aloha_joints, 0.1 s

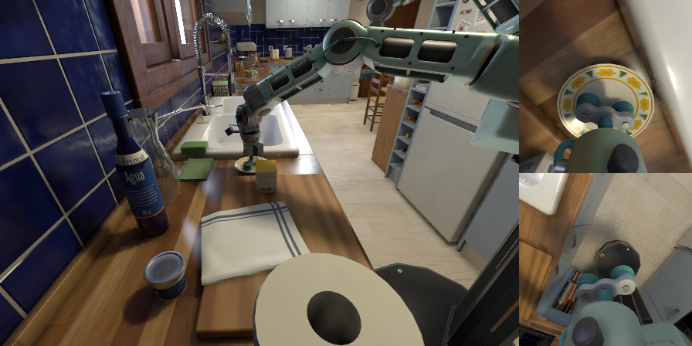R joints 139 -3 64 94 57 -47 9, 457 40 287, 0 0 -100, 0 -100 0, 40. L joints 102 7 -23 53 -31 -45 12, 676 386 6, 0 0 -100, 0 -100 0, 40. Torso joints 741. Camera 135 896 410, 61 -62 -50, -72 -69 -2
[1.774, 0.126, -0.404, 0.919, -0.547, -0.791, 0.202, 1.00, 2.432, -0.049, 1.115, 1.633, 0.997, -0.828, 0.156, 1.00, 0.741]

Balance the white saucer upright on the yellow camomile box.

[1.764, 0.128, -0.401, 0.911, -0.544, -0.787, 0.201, 1.00, 2.431, -0.050, 1.114, 1.631, 0.997, -0.829, 0.155, 1.00, 0.741]
